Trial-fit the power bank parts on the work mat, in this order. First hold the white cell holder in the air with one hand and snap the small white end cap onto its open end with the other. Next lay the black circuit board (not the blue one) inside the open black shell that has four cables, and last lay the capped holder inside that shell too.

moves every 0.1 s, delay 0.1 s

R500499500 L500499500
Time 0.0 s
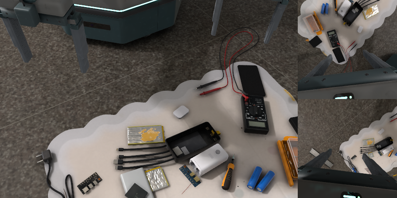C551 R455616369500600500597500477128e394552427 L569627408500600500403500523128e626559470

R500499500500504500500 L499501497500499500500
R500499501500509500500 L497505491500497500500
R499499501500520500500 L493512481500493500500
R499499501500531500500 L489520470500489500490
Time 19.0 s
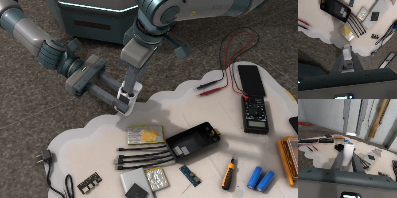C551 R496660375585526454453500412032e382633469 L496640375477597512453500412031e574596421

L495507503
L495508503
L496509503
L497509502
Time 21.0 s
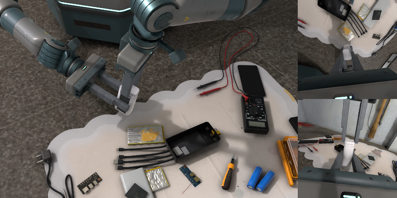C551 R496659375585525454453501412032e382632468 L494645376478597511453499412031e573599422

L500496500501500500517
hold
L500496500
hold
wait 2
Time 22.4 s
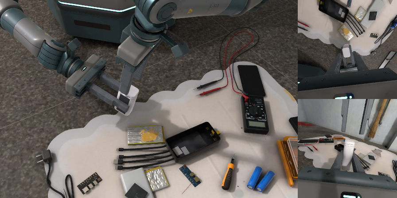C551 R496660375585526454453500412032e382633469 L495638374478597512448499415048e572595419

L490504483495521499500
L489506483494522499500
L489508482493522499500
L489508482493522499500
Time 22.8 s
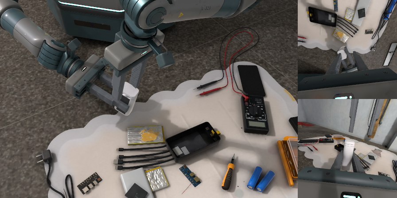C551 R496660375585526454453500412032e382633469 L492639368482598511429495429048e566593416

L490509482493522499500
L489511482494522499500
R500498500501500499500 L489513482494522499500
R500498500505502497500 L489516482494522499500
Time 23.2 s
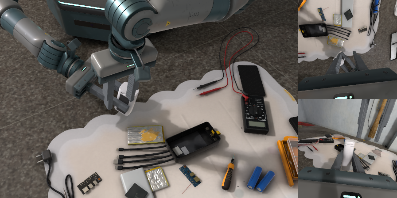C551 R496660375585526454453500412032e382633469 L489643362485599508413491451048e560592413

R500498501511504494500 L489517482493522500500
R500499501521507488500 L489518482493522499500
R500499501530509483500 L489518482493522499500
R500499500537511479500 L489518482494522499500
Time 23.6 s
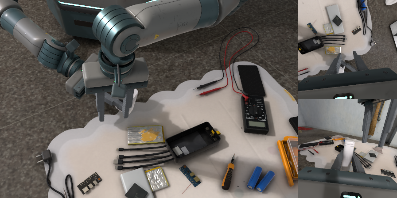C551 R496660375585526454450514415032e382633469 L485649355487599505403489477048e554592411

R500498500541512477500 L489518482494522500500
R500498500543513477500 L489518482493522499500e483500496
R500498501543513476500 L488518482493522499500e483499496
R500498500543513476500 L488518482493522499500
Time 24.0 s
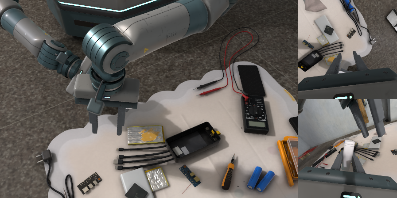C551 R496660375585526454450563441032e382633469 L481656349489599501401489504048e548592409

R500499500542513476500 L488518481494522500500
R500499500539512479500 L488518481494522500500
R500499501533510482500 L489518481493522499500
R500498501523507487500 L489518482493522499500
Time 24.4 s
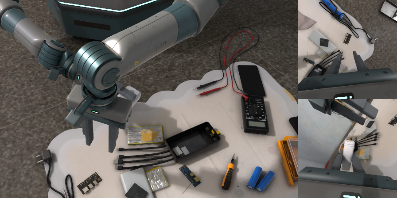C551 R496660375585525454466593489032e382633469 L477663342489599497405491531048e541592408

R500498501514504492500e499498499 L489518482493522499500
L488517482493522499500
L488518482493521499500
R500499500 L489518484494519499500
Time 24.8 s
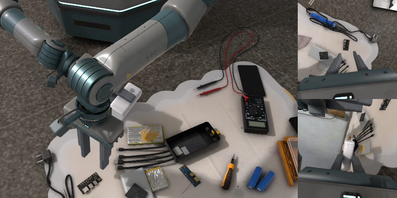C551 R496660376585525454477597511032e381633469 L473669336489599492417495556048e533593407

L490519486495516500500
L492519489497511500500
L495519493498507500500
L496515496
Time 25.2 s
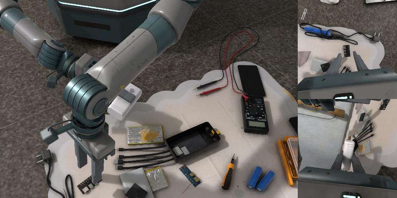C551 R496660375585525454477597512032e382632468 L470676331488599489430499572048e525594407

L498511498
hold
L500502500
hold
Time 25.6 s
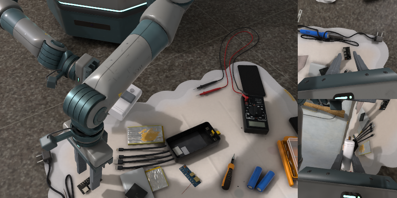C551 R496660375585525454477597512032e382632468 L468681330487599489433500574048e520595408

hold
hold
L501502500
L502506500499500500500
L501511500
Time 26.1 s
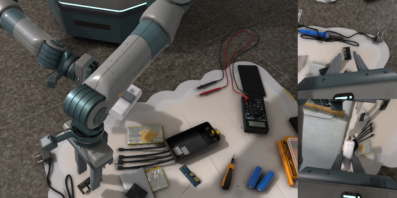C551 R496660375585525454477597512032e382632468 L469682330487599489432500574048e520595408

L501513500
L500511500
L500508500
hold
